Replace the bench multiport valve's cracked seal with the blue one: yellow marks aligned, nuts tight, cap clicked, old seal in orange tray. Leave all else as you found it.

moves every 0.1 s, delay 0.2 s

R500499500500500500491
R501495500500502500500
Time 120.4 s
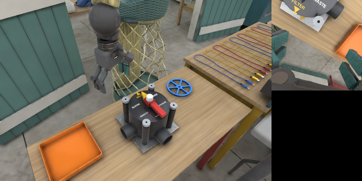C545 R480606372500600501436501423112e495440423

R502488500499505500462
R508487497499515500500
R517492493500528500460
R521502490500537500472
R521511489500542500500
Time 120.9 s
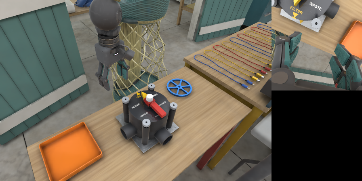C545 R482602371501600500424500435070e498438425

R516518491500544500500e545523487
R512524494500544500500e540527484
R508529497499535499500e523527482
R503533499499521499500e504524479
R499529500500509500500e493518481
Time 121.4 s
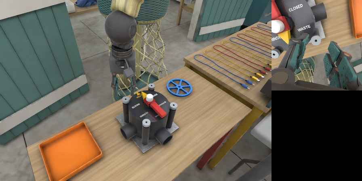C545 R490610367500600500400500501045e522448420

R499521500500502500472e491512486
R501512501
hold
hold
hold
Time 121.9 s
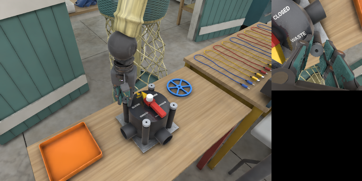C545 R491623366500600500402500520026e522458411

hold
R501500501500477500500
R501500501500454500500
R500500500500445499490
R501500500501448499510
R501500500500467500508
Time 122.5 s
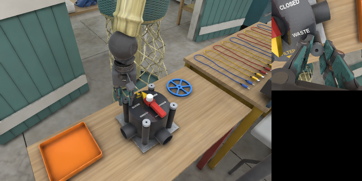C545 R491623366499600500401499488025e515456411

hold
R500499501500498499500
R500498501
hold
hold
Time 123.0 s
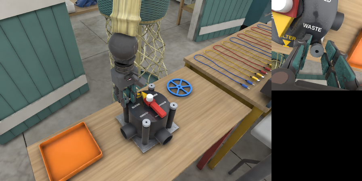C545 R491623366500600500418500442033e505454410

hold
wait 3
R500499501
hold
hold
hold
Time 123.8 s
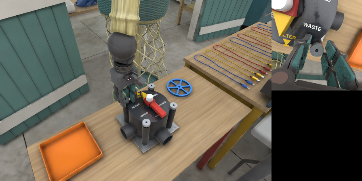C545 R491623366500600500418500442033e504454410

R511499494e516503500
R519499487e525506500
R509499485500500501500e513506498
R493499491e494503497
R477499513e477495500
R472499532e470488504
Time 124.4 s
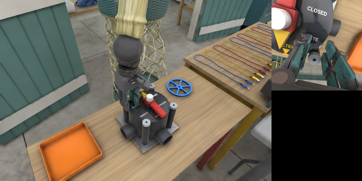C545 R495623362499600500418499442033e511456410

R484499531e482489506
R504499517e504495505
R522499490
R530499469
R517499470
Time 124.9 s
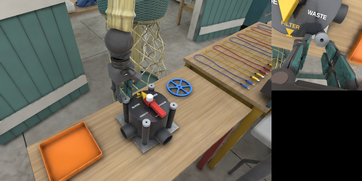C545 R488623372500600500418500442034e502452412

R496499485
R479499512
R472499532
R484499531
R504499517
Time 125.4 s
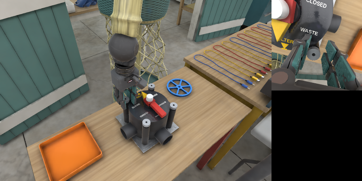C545 R490623365500600500418500442034e507455410

R522499490
R530499470e535511497
R517499471
R497499485
R479499511
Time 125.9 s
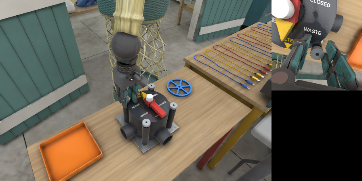C545 R494622363499600500418499443034e509454411

R472499532
R484499531
R504499516
R522500490
R530500470
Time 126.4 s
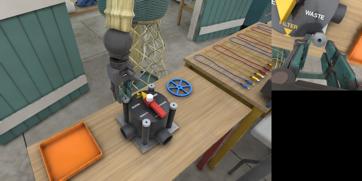C545 R488622371500600500418500442033e502452411

R517500471
R496499485e499506495
R478499512e480496499
R472499532e470488504
R484499530
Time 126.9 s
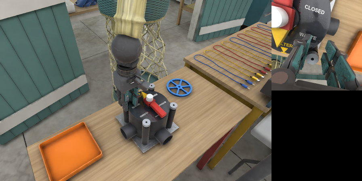C545 R493622362500600500418500442035e510455410

R505499515
R524500489
R530500470
R516500472
R497500485
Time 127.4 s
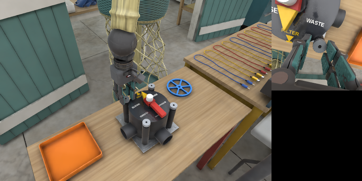C545 R492622367499600499418499443035e506452412

R488499505
R490499519
R494499516500500500483
hold
hold
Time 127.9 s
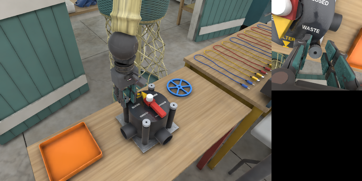C545 R491622366500600500418500442032e507454411

R500500501
R500500501500488500500
R500500501500466500500
R500500501500450500500e475497500
R499499501500446500500
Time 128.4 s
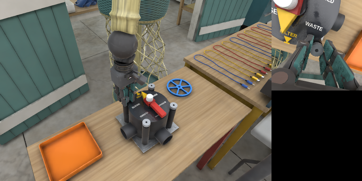C545 R491622366500600500427500431025e505453411

R500498501500458500500
R500497501500480500500
R500496501
R500497501500500501500
hold
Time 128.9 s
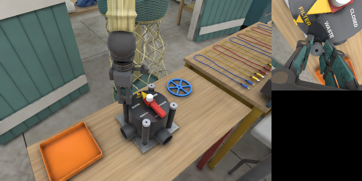C545 R491621366500600500487500401025e493452411

R501500500
hold
hold
R499491500500501500500
R495484498500503500500
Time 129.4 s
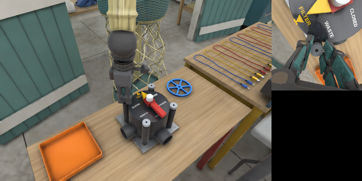C545 R491621366500600500487500401025e494451411

R485485492499507500500
R475492485500512500500
R472505482500515500500
R474517482500516500500
R479524487500517500500
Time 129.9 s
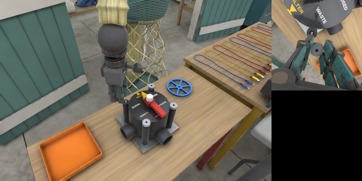C545 R485616363500600500476500403025e491449413

R483526491499517500500
R488528494499517500500
R491531495500517500500
R493533495499517500500
R495534497499517500500e503529481
